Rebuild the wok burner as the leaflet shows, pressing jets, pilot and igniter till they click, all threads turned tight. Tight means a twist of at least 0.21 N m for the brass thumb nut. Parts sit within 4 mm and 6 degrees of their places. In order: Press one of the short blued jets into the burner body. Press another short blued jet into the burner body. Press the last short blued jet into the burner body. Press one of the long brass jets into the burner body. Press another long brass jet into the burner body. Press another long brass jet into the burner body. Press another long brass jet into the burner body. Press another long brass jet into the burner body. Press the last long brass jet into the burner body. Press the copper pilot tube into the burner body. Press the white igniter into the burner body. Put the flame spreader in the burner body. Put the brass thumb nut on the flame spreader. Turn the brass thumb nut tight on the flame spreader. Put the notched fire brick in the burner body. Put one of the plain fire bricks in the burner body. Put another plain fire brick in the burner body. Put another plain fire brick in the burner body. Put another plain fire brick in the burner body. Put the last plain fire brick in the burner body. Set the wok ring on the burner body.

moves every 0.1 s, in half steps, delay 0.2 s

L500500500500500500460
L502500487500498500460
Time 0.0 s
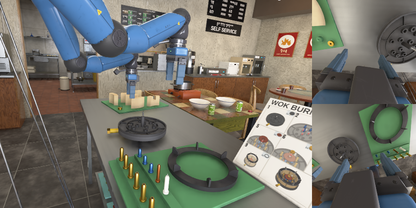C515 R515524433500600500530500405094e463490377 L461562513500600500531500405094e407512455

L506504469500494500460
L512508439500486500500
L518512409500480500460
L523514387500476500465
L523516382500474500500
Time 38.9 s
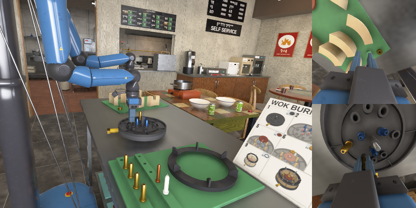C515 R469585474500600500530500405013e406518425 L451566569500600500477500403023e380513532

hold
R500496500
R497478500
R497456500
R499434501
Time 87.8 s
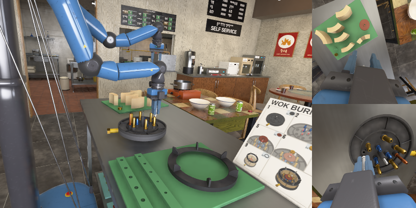C515 R499575475499600500416499445011e429513437 L496514580501597525600500494042e423483541

hold
R500504500
R500522500
R500540500500502500500
R500540500
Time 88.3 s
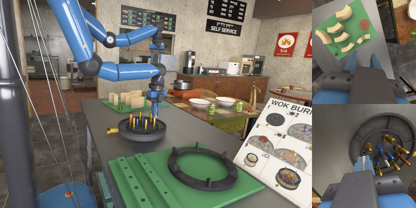C515 R499576476500600500416500445011e429513437 L496514580501597525600500494042e423483541

R500530500
R499526501
R500522500
R500504500
R500492500
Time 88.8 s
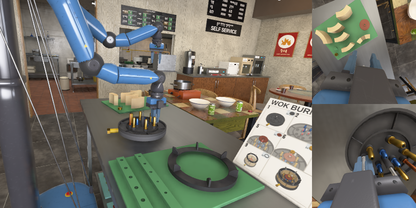C515 R499585476500600500416500446011e431512438 L496514580502597526600500494042e423483541

R500490500
hold
hold
hold
R500494500 L498504516500510500500
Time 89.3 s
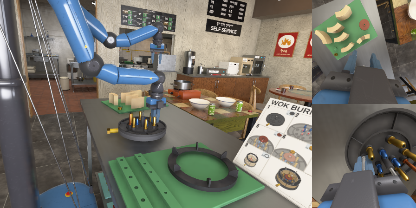C515 R499585476500600500416500446011e430513437 L496514580501597525600500494042e423483542

R500498500500500500511 L500512535499522499500
L500520564497538500500
R500496500 L502526589497552500500
R500478500 L503530602499560499500
R500454500 L501532606501564499500
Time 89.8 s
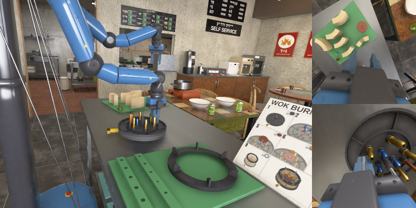C515 R499585476500600500416500446011e430513438 L496516588505597524597500478042e422483546

R499424496500496500500 L501530603503562497500
R502404487499492499500 L502526595504558496500
R515400461497476494500 L499520572504544496500
R529408434496456490500 L500512547503528497500
R538418415495446486500 L504506521503514497500
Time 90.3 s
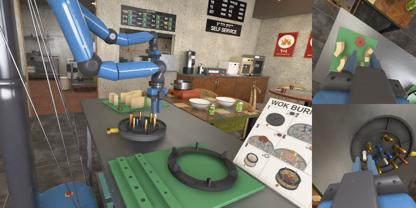C515 R500570475501600500417501444022e429513437 L497525616518597517570500428042e419475561

R542422405493440484500
R542424402489438486500
R541424403486438485500 L499498499500500500500
R542424405485440484500
R544422406483440483500
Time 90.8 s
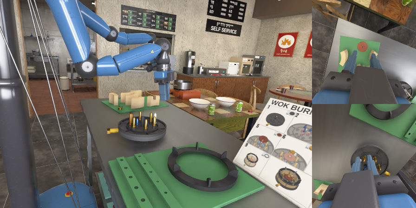C515 R510547453515599499455506411022e429514431 L497527622522596516560500420042e419472565

R542422408482440484500
R542424408479442484500
R542424408478444485500
R539430413476448487500
R530446433482460490500
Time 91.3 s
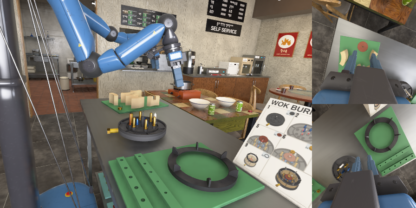C515 R523523425533594497515492402022e438511423 L497527622522596516560500420042e419472566

R520464457487474493500
R508480479493486496500
R502494496
hold
hold
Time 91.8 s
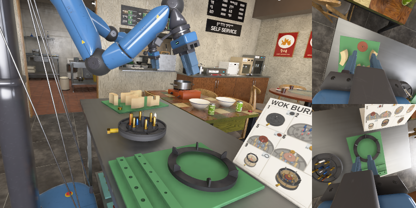C515 R529513412540591497541479411022e443509419 L497527622522596516560500420042e419472565

hold
R499504499 L500504497
R499514499e500514500 L499512499e500514500
R500524500e503526500 L500522500e500526500
R500532500e503534500 L500532500e501534501
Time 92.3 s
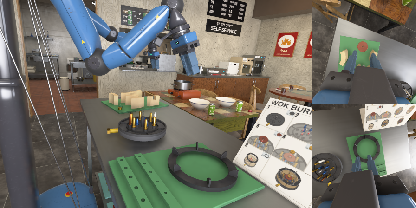C515 R529513412541591496541478411022e443509420 L497527622522596516560500420042e419472565

R500538500e500538500 L501538501e500536500
R500546500e496542501 L500548500e500540500
R500548500e496542501 L500548500e500540500
R500542500e499542501 L500542500e500540500
R499542499e499542501 L500540500e500542500
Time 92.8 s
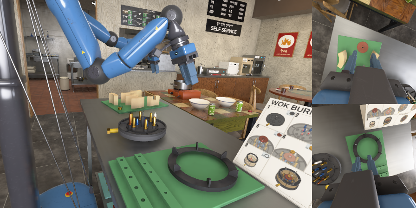C515 R529523412540591496541479411022e442518420 L497537622522596516560500420042e419481565

R499542499e500542500 L499540499e500542500
R500540500e500540500 L499542499e500542500
R500538500e501540501 L500538500e500540500
R499540501e500540500 L499540501e500540500
R499538501e500540500 L499538501e500540500
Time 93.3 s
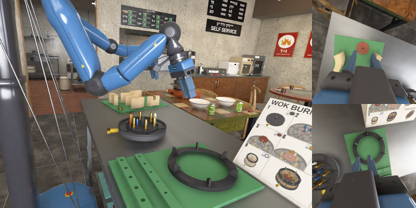C515 R529535412540591496540479411022e442530420 L497549622522596516560500420042e419492565

R500540500e500540500 L500540500e500540500
R500538500e503540500 L500538500e500540500
R499540499e500540500 L500540500e500542500
R500538500e503540500 L500538500e500542500
R500542500e500542500 L499542499e500542500
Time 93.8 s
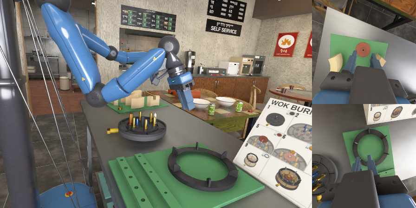C515 R529546412540591496541479411022e442541420 L497560622522596516560500420042e419503566

R500538500e500540500 L499538499e500542500
R499538499e500540500 L500538500e500540500
R499540499e500540500 L500540500e500540500
R500542500e500540500 L500540500e500540500
R500538500e501540501 L500538500e500540500
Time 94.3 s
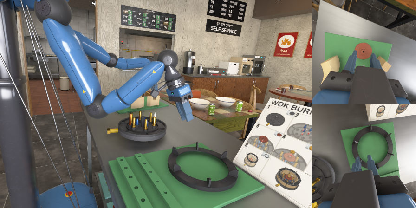C515 R529558412541591496540478411022e442554420 L497573622522596516560500420042e419517565

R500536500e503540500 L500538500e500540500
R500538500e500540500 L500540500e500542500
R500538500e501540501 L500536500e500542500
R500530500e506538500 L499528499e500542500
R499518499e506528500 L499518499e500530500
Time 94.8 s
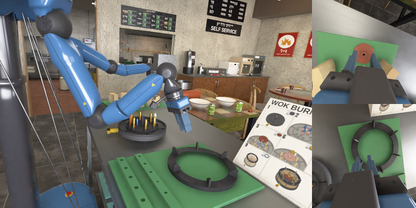C515 R529568412541591496540478411022e442563420 L497583622522596516560500420042e419526565

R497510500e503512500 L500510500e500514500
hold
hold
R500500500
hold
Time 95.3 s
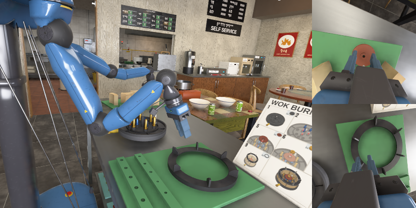C515 R529573412540591496541479411022e443569419 L497587622522596516560500420042e419532565

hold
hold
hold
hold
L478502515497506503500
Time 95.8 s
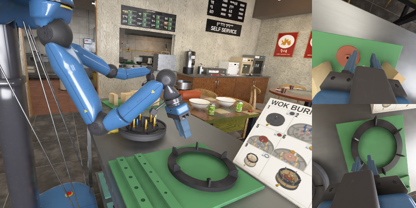C515 R529573412540591496540479411022e443569420 L497587622522596516560500420042e419532565

L458506531496510507500
L450508537496512507500
L455506534496512507500
L473504520497508506500
L491500505
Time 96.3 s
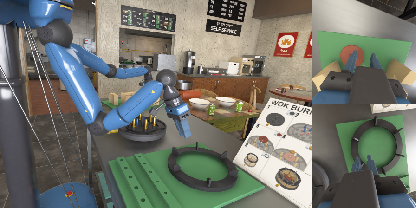C515 R529573412540591496541479411022e443569420 L490588627520597513554500416042e416532569

hold
hold
L490504507500498500500
L483512514500496500500
L486520511500496500500
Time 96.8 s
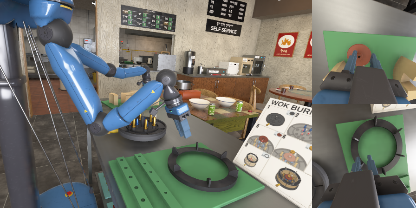C515 R529573412540591496540479411022e443569420 L486589630518598511551500414042e415531571

L494524506
L499518501
hold
hold
L499500499500500500460
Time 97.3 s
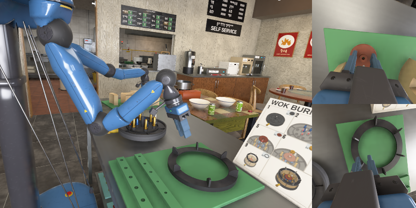C515 R529573412540591496540478411022e443569420 L483594632517598511553500415042e414532572

L499500499500500500460
L500500500500500500460
hold
hold
L500500500500500500474
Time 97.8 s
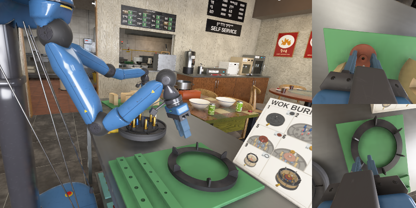C515 R529573412541591496540479411022e443569420 L483594632517598511553500415041e414532572

hold
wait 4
R500496500 L500496500
R500486500e500486500 L500486500e499490499
R499472499e499470501 L500470500e499472499
R499458499e500460500 L499454499e499462499
